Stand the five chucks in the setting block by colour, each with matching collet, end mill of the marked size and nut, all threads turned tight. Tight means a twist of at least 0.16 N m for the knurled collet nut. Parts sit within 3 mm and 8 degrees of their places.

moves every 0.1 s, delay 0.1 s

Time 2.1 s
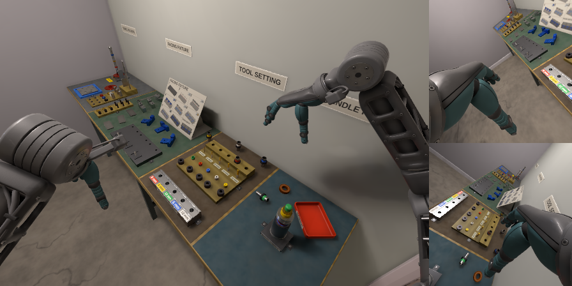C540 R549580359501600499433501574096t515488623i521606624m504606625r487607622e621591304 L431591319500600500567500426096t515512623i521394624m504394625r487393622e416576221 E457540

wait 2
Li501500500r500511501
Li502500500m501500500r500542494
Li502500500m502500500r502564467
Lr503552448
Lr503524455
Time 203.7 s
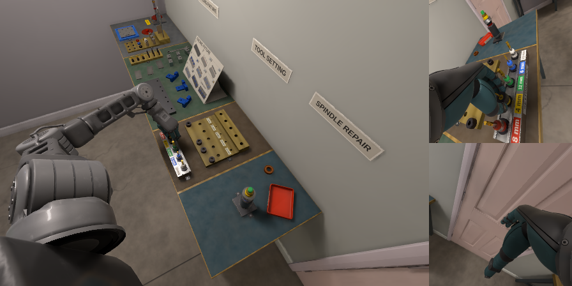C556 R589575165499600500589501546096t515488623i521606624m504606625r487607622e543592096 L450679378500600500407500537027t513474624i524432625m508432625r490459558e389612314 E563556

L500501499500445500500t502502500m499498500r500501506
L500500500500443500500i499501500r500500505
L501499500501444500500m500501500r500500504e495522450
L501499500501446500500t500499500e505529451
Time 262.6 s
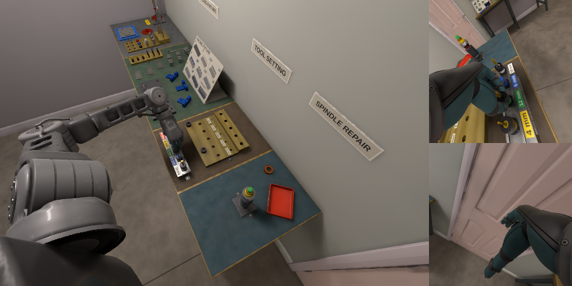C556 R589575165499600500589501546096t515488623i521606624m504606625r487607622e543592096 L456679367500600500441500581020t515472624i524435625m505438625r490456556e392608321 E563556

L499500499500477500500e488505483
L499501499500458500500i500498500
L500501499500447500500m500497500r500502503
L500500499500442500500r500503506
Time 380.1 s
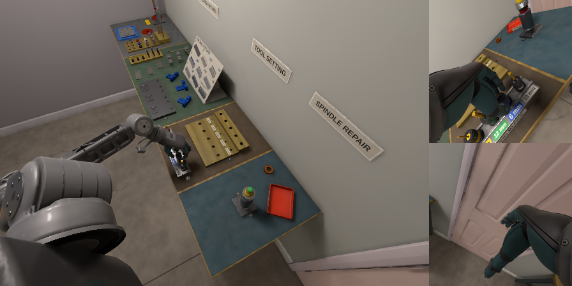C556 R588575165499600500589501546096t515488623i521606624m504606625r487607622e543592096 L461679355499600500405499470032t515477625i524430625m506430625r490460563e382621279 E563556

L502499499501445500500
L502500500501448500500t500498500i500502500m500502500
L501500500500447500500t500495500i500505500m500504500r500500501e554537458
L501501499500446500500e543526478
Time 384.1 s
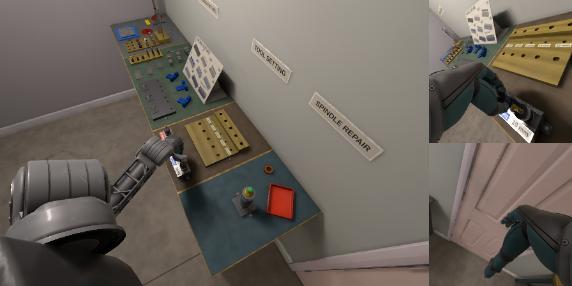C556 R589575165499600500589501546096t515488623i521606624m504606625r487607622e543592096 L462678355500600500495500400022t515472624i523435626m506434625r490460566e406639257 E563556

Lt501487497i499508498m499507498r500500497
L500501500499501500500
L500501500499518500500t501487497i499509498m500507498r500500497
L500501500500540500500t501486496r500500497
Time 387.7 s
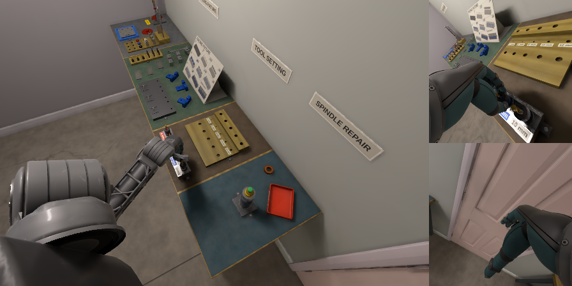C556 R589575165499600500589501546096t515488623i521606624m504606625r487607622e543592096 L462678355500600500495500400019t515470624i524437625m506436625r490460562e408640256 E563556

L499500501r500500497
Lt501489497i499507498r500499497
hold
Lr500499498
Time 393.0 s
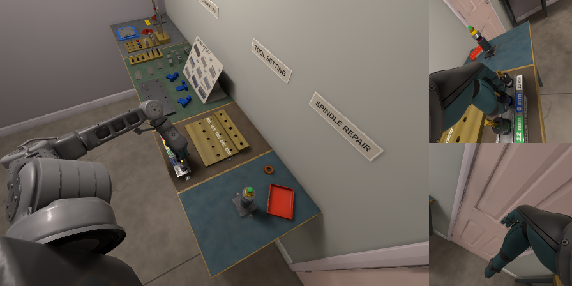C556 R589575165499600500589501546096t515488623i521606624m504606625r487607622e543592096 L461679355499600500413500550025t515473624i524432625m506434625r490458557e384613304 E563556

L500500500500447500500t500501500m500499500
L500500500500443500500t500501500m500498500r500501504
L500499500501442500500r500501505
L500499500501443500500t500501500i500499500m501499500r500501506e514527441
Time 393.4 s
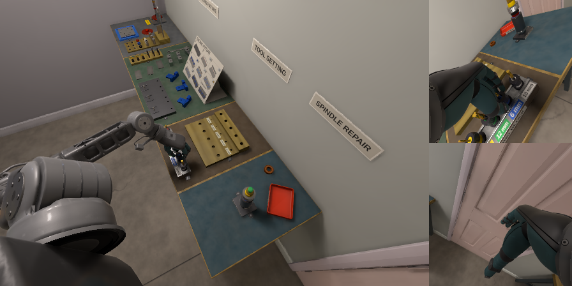C556 R589575165499600500589501546096t515488623i521606624m504606625r487607622e543592096 L461679355499600499402499480027t515474624i524432625m506432625r490459559e381618283 E563556

L501499500501443499500r500501505
L502500500501442499500
L501500500501442500500t500496500i500504500m500504500r500500503e562546447
L501500500500442501500e552534469
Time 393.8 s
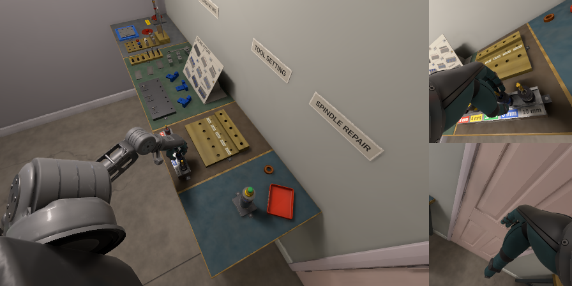C556 R588575165499600500589501546096t515488623i521606624m504606625r487607622e543592096 L461679355500600500446500416028t515474624i524431625m506432625r490460565e398634260 E563556

L501499500500454501500i500504500e531518491
L500498501501475501500t500497500i500504500m500499500
Li500501500m500501500
Lt502490498i499503499m500504499r500500498
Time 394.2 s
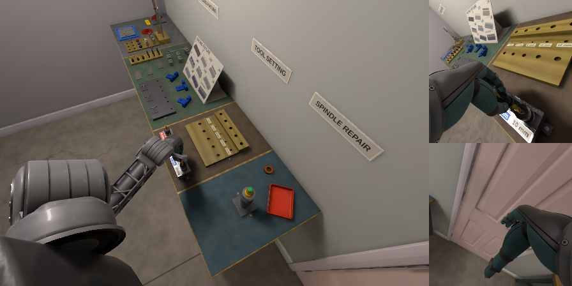C556 R589575165499600500589501546096t515488623i521606624m504606625r487607622e543592096 L462679355500600500495500400022t514472624i524435626m506434625r490460566e407639257 E563556

Lt503485496i499507498m500507498r500500497
L500501500500504500500t503484495
L500501501500523500500t502489497r500500497
L500501501499543500500r500500497e440462534
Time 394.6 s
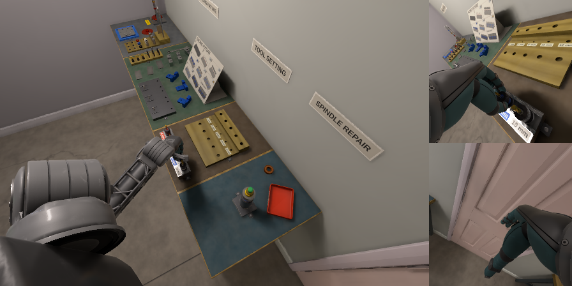C556 R589575165499600500589501546096t515488623i521606624m504606625r487607622e543592096 L462679355500600500493500400019t514470624i524435625m507436625r490460564e406639257 E563556

L499500501499554500500t502488497
L500500500500555500500t501485496i498507498m499506498r500500497
L501500500500553499500t500483495i498508498
L501500500499551499500r500499497e470438568
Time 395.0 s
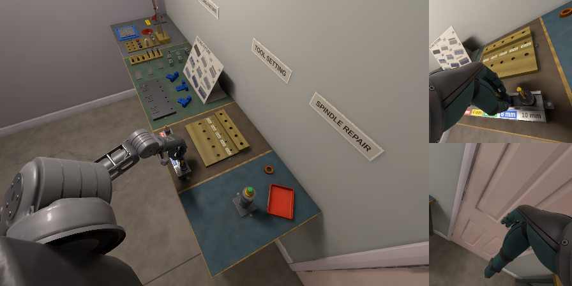C556 R589575165499600500589501546096t515488623i521606624m504606625r487607622e543592096 L461679355499600500427499431019t516470624i524436625m506437624r490460560e377613281 E563556

L501501500499548499500e488456558
L501501500500545500500t500484495r500499498e504490535
L500501500500545500500e516520517
L500501499499549500500e526537514
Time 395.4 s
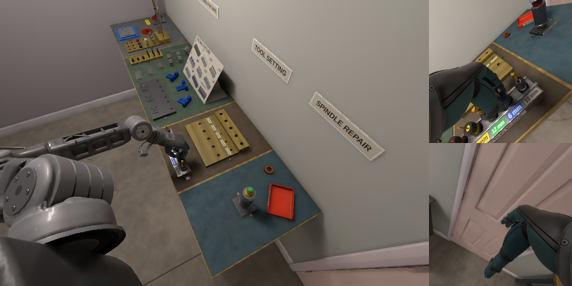C556 R588575165499600500589501546096t515488623i521606624m504606625r487607622e543592096 L461679355499600500402499482019t516470624i523436625m505437625r490459557e375603296 E563556

L500501499499553499500t499487496i499507498m501505498r500499499e527525527
L500501499499546500500t500495499i500503499m500502499
L500501499499533500500t500501500i500499500m500499500r500500501
L500501499499509501500t500503500i500497500m499497500r500501501
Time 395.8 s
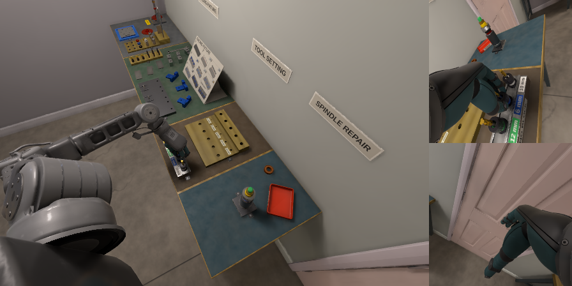C556 R589575165499600500589501546096t515488623i521606624m504606625r487607622e543592096 L461679355500600500414500552020t515470624i524435625m506436625r490458556e385611308 E563556

L500501499500488500500t500504500i500496500m500496500
L499501499500466500500t500502500
L500500500500452500500m500499500e489517449
L500500500500444501500t500501500m500499500r500501504e496524438
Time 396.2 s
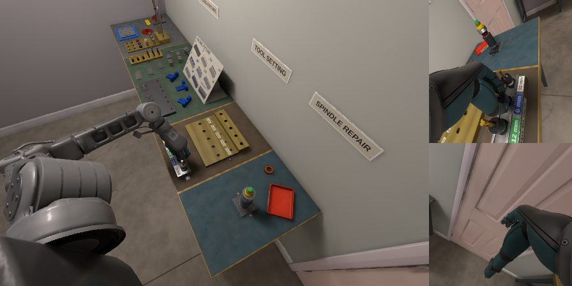C556 R589575165499600500589501546096t515488623i521606624m504606625r487607622e543592096 L461679355500600500405500530027t515474624i524432625m505432625r490459557e382615297 E563556

L501500500501443500500m501499500r500501506
L501499500501445500500t500501500m501499501e509524441
L500499500501448500500r500500505
L501499500500448500500
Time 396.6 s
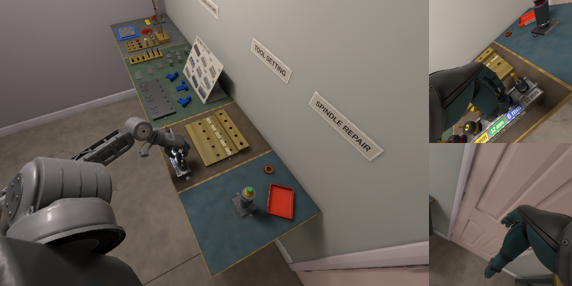C556 R588575165499600500589501546096t515488623i521606624m504606625r487607622e543592096 L461679355499600500410499456029t515475624i524431625m506431625r490460563e386625274 E563556

L501499500501446500500t500499500i500501500m500501500r500500503
L500500500500443500500t500495500i500505500m500506500e556537454
L501500499500442500500e546527474
L501500500500456501500t500496500i500505500m500506500e526514493
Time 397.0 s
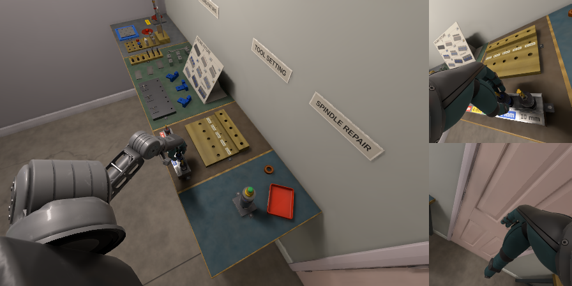C556 R589575165499600500589501546096t515488623i521606624m504606625r487607622e543592096 L462679355500600499465499406024t515472624i524434625m506434626r490460566e404638257 E563556

L500499501501478501500t500500499i500501500m500502499
Lt501493498i499503499m500504498r500500499
Lt502486496i499505498m500506497r500500497
Lt501487497m500505498
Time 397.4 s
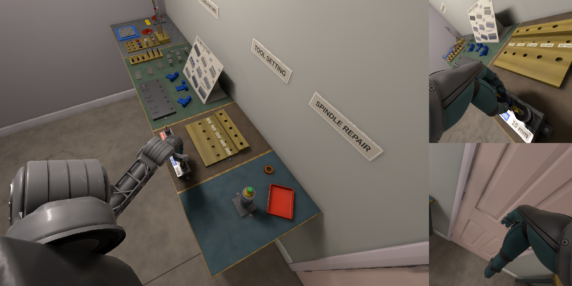C556 R589575165499600500589501546096t515488623i521606624m504606625r487607622e543592096 L462679355500600500494500400020t515472624i524436625m506437625r490460566e407639257 E563556

L500500500500505500500r500500497
L500500500500524500500r500500497
L500501501500544500500r500500497
L499501501500555500500r500500497
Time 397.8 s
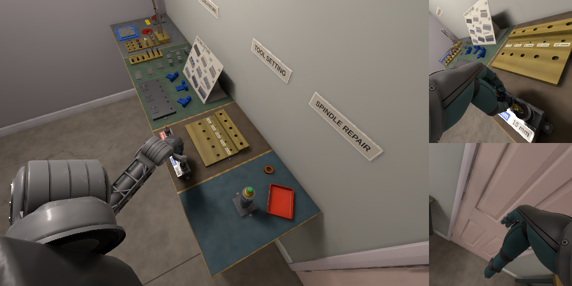C556 R589575165499600500589501546096t515488623i521606624m504606625r487607622e543592096 L462679355500600500474500404019t515470624i524436625m506437625r490460562e395633263 E563556

L500500500499555500500t501486496i499506498m500506497r500500497
L501500500499552500500t501484495i499507498m499507497
L501500500499550499500i499508498r500499497
L500501500499548499500e487455558
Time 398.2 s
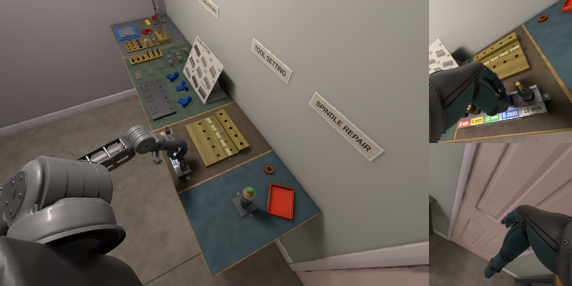C556 R589575165499600500589501546096t515488623i521606624m504606625r487607622e543592096 L461679355499600500415499447018t515470624i524436625m506437625r490460558e375608288 E563556

L500501500499547499500e504489537
L500501499499548499500r500499499e518523519
L500501499500553499500e528538516
L500501499500553500500t501490498i499505499m500505499e528527526
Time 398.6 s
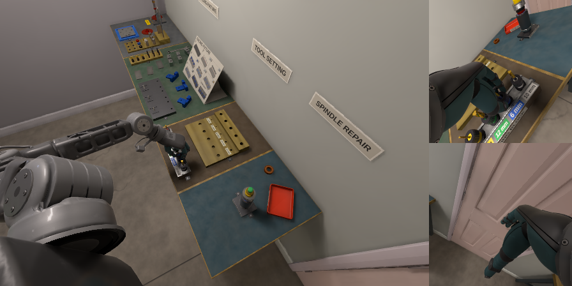C556 R589575165499600500589501546096t515488623i521606624m504606625r487607622e543592096 L461679355500600500401500510018t515470624i524436625m505437625r490458556e380611299 E563556

L500500499500543500500t500498500i500501500m500501500
L500500499499526501500t500501500i500498500m500498500r500501501
L499501499499503500500t500503500i500496500m500496500
L500501499500481500500
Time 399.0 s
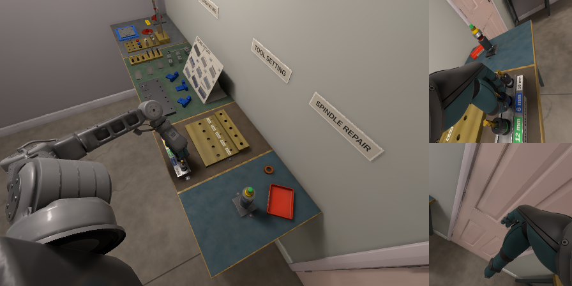C556 R589575165499600500589501546096t515488623i521606624m504606625r487607622e543592096 L461679355500600500417500556021t515471624i524435625m505436625r490458556e385612308 E563556

L500501499500461500500m500498500
L500500500500449501500t500501500m500498500r500500502
L500500500500443500500t500501500r500501503
L500500500501443500500i500499500m501499500r500501505
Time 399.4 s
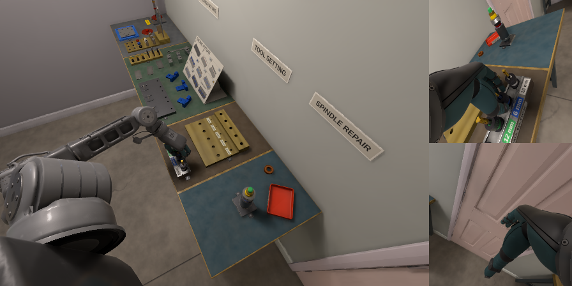C556 R589575165499600500589501546096t515488623i521606624m504606625r487607622e543592096 L461679355499600499400499506026t515473624i524432625m505432625r490459558e381617290 E563556

L501499500501443500500t500501500m501499500r500501505e509523442
L501499500501443500500t500501500r500500505
L501500500501442500500t500501500e546545438
L501500500501442500500t500496500i500505500m500505500r500500503
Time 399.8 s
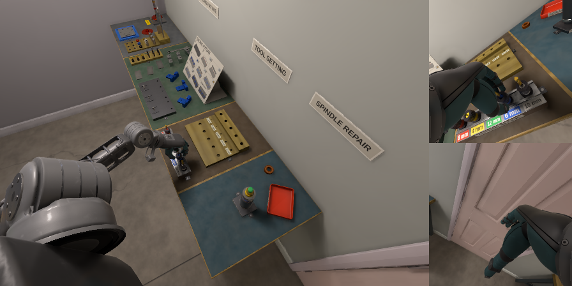C556 R589575165499600500589501546096t515488623i521606624m504606625r487607622e543592096 L461679355499600500426499433028t515474624i524431625m506431625r490460564e390629267 E563556

L502500500500442500500e556536461
L501499499500449500500i500505500m500505500e536521486
L499499501501469501500t500501500i500506500m500501500e514509500
L500500500501488501500t500498499i499502499m500501499
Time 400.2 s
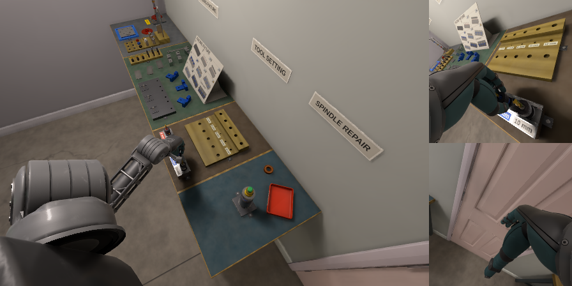C556 R588575165499600500589501546096t515488623i521606624m504606625r487607622e543592096 L462679355500600500490500401022t515472624i524435626m506435626r490460566e406639257 E563556

Lt501491498i499504499m500504499r500500498
L500500500t501486497i499505498m500506498r500500497
Lt501488497
L500500501499516500500t501488497i499506498m500506498r500500497
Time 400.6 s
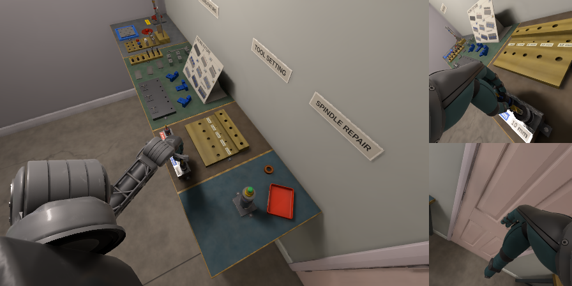C556 R589575165499600500589501546096t515488623i521606624m504606625r487607622e543592096 L462679355500600500494500400019t515471624i524436625m506436625r490460564e407639257 E563556

L500500501499538500500i499507498r500500497
L499500501500552500500t502488497e430449544
L500500500500555499500t501486496m499507497r500500497
L500500500499554499500t501484495i498508498
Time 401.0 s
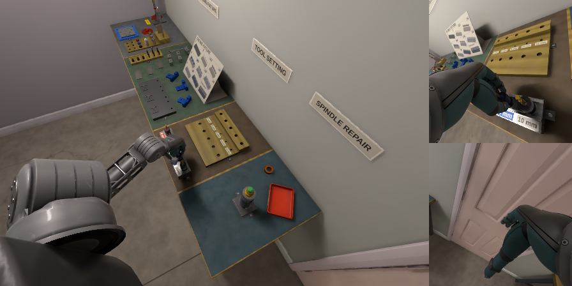C556 R589575165499600500589501546096t515488623i521606624m504606625r487607622e543592096 L462679355499600500454499411019t515471624i524437625m507437625r490460561e390629266 E563556

L500500500499551499500t501483495m500507497r500499497e466438566
L501500500500548499500
L501501500500546499500r500499498e500481540
L500501500499545500500e513513522
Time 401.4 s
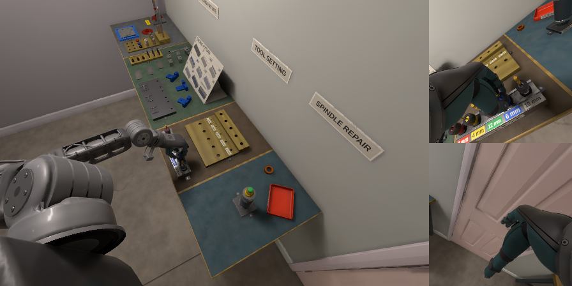C556 R589575165499600500589501546096t515488623i521606624m504606625r487607622e543592096 L461679355499600500405499470019t515470624i524437626m506437625r490459558e375603295 E563556

L500501499499548500500e524535513
L500501499499553500500t501484495r500499499e527529524
L500501500500549499500t500493498i499504499m500504499
L500500500500538500500t501500500i500499500m500499500r500500501
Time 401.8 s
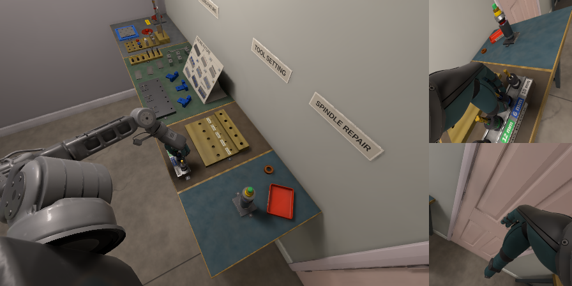C556 R589575165499600500589501546096t515488623i521606624m504606625r487607622e543592096 L461679355500600500407500537019t515470624i524437626m507437625r490458556e384613304 E563556

L499500499500516500500t500502500i500497500m500498500r500501501
L499500499499494501500t500504500i500496500m500496500
L499501499499472501500i500497500
L500501500500456501500t500502500
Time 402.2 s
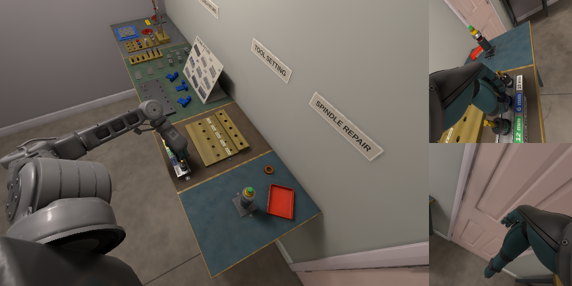C556 R589575165499600500589501546096t515488623i521606624m504606625r487607622e543592096 L461679355500600499413500549025t516474624i524434626m507434625r490459557e384613304 E563556

L500501500501446500500i500498500m500499500r500500502
L500500499501443500500m500499500r500501505
L501499500501442500500m500499500r500501506
L501499500501442500500r500501506e515528441
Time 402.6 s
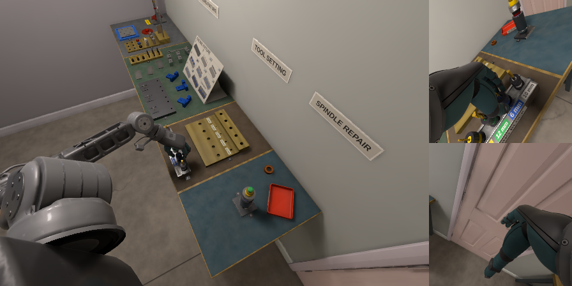C556 R589575165499600500589501546096t515488623i521606624m504606625r487607622e543592096 L461679355499600499402499478029t515475624i524431626m507432625r490460561e381618283 E563556

L501499500501443499500r500500504
L501500500501443499500t500499500i500502500m500501500e554549437
L501500500500442500500t500496500i500506500m500505500e562545448
L502500499500442501500e551532471
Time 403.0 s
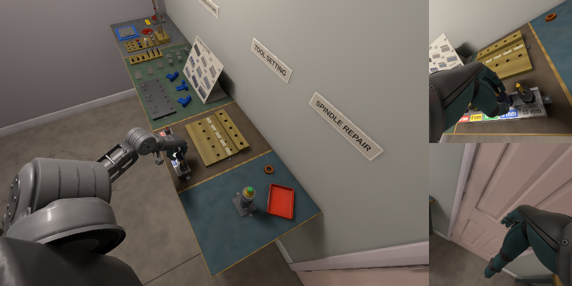C556 R588575165499600500589501546096t515488623i521606624m504606625r487607622e543592096 L461679355500600500447500415028t516475624i524432626m507432625r490460565e399635260 E563556

L501499500501456501500t499496500i500506499m500505500e527516493
L500499501501477501500t499496500i500502500m499500500
L499500500t500496499i499503499m500502499
Lt501489497i499505499m500505498r500500498
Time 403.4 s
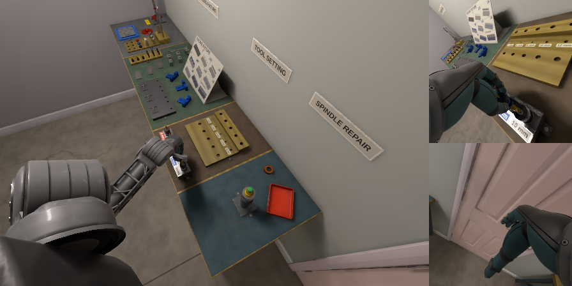C556 R589575165499600500589501546096t515488623i521606624m504606625r487607622e543592096 L462679355500600500495500400022t515472625i524436626m506435626r490460566e406639258 E563556

Lt502484495i498509497m500509496r500500497
Li499509497
Lt502484495i498510497m499510497r500500497
L500500500500509500500m499509497r500500497
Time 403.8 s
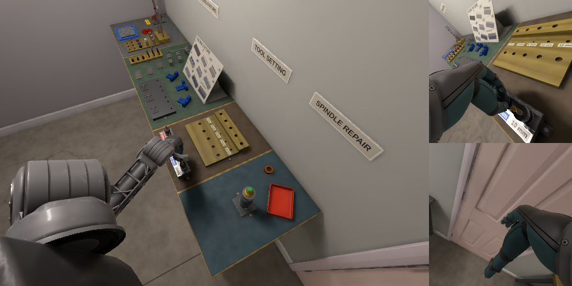C556 R589575165499600500589501546096t515488623i521606624m504606625r487607622e543592096 L462679355500600500494500400019t515470624i524437625m507436625r490460563e406639258 E563556

L500500500500529500500
L498500500500547501500r500500497e436455537
L498500500500555500500
L499500500499555500500t500484495i499510497r500499497
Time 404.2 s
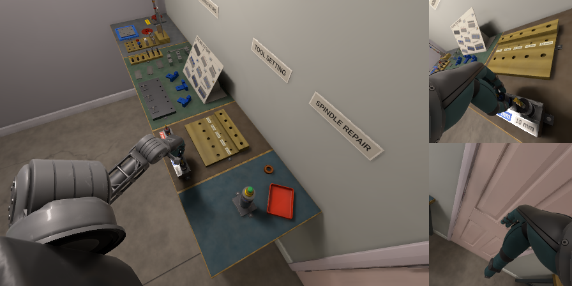C556 R589575165499600500589501546096t515488623i521606624m504606625r487607622e543592096 L462679355499600500452500412019t517470624i523437626m506436625r490460559e386624270 E563556

L499500499499551499500
L499500499499548499500e477442564
L499501500499546499500t499484495r500499499e493464550
L499501500500545500500e507497530
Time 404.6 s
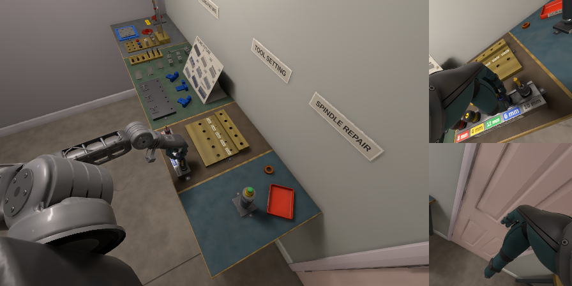C556 R589575165499600500589501546096t515488623i521606624m504606625r487607622e543592096 L461679355499600500407499463018t517470624i524438625m506436625r490459557e374602294 E563556

L499501500500546500500e518525515
L499501500499550500500r499499499e526536516
L499500500499552500500t499489497i499506498m500506498
L499500500499544500500t500497499i500502499m500502499r500500501
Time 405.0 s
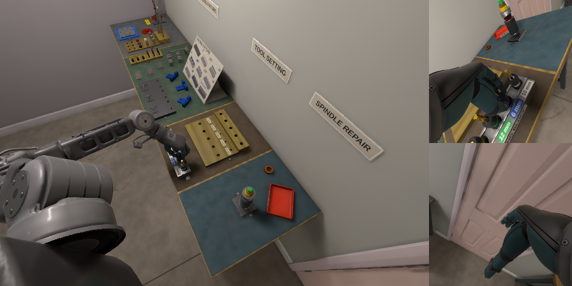C556 R589575165499600500589501546096t515488623i521606624m504606625r487607622e543592096 L461679355499600500402499518018t516470624i524438625m506436625r490458556e380610299 E563556

L499500500499529500500t500501500i500498500m500499500r501501501
L500501500499505500500t500503500i500496500m500497500
L501501500500483500500t500504500i500496500m500496500
L501501500500463500500i500497500
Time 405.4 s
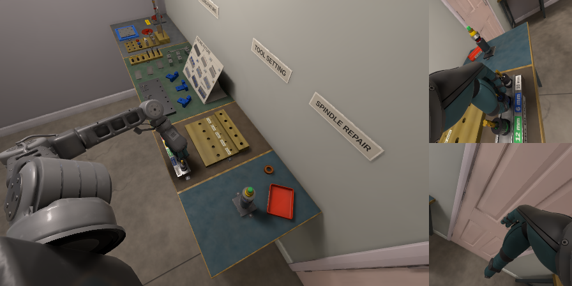C556 R589575165499600500589501546096t515488623i521606624m504606625r487607622e543592096 L461679355500600499415500553023t516472624i524435625m506434625r490458557e384611307 E563556

L500500500500450500500t500501500i500496500r500501502e493523443
L499500500500444500500t499501500r500501505e498527435
L501500499501442500500i499498500m501500500r500501506
L501499500501443501500r500501506e511524441
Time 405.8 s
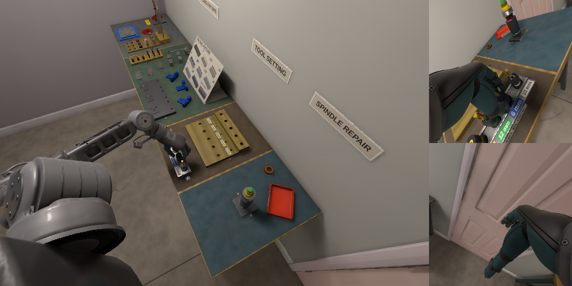C556 R589575165499600500589501546096t515488623i521606624m504606625r487607622e543592096 L461680355500600499401500488029t516475624i524431625m506431625r491459560e382620284 E563556

L500498500501443500500r500500504
L501499500501446500500r499500503e535534447
L501500500501448500500t500498500i500503500m500504500
L501500500500447500500t500496500i500505500m500505500r500500501e552534462
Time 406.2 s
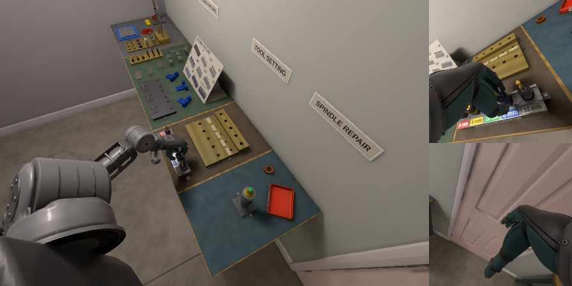C556 R589575165499600500589501546096t515488623i521606624m504606625r487607622e543592096 L461679355500600500430499428029t515475624i523431625m506431625r490460565e390629267 E563556

L501500499500446500500i500505500m500505500e541525480
L500499500500461501500t500497500i500505500e522513496
L500499501501482501500t500497501i500501500m500500499
Lt500496499i500502499m500503499
